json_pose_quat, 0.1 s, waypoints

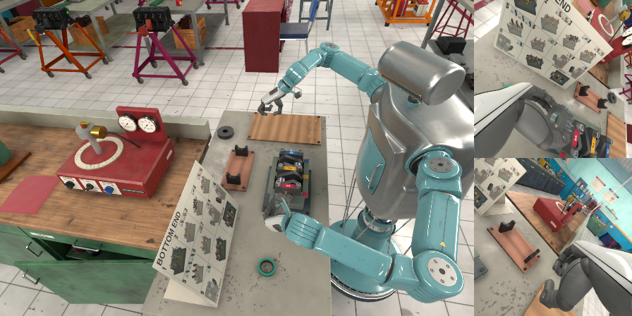R 522 -239 202, 0 0 -100, 100 1 0, 13, tips 17 27 107, 17 66 108, 6 44 74. L 511 259 218, -15 -94 -31, -63 -15 76, 53, tips 16 -13 124, 24 -80 126, 7 -80 125. Base. Camera 561 781 938, 9 -71 -70, -100 -6 -7
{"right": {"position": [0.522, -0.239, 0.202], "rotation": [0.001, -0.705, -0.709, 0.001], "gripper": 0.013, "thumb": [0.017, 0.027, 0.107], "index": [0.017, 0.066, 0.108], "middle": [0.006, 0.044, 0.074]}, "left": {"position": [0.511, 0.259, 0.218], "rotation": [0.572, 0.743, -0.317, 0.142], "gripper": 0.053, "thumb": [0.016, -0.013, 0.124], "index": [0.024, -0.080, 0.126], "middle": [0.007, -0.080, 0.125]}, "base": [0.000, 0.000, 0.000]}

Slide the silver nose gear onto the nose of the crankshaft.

{"right": {"position": [0.521, -0.238, 0.202], "thumb": [0.016, 0.027, 0.107], "index": [0.017, 0.067, 0.109], "middle": [0.006, 0.044, 0.073]}, "left": {"position": [0.484, 0.223, 0.135], "rotation": [0.661, 0.680, -0.277, 0.155], "gripper": 0.038, "thumb": [0.018, -0.037, 0.119], "index": [0.023, -0.068, 0.124], "middle": [0.006, -0.067, 0.122]}}
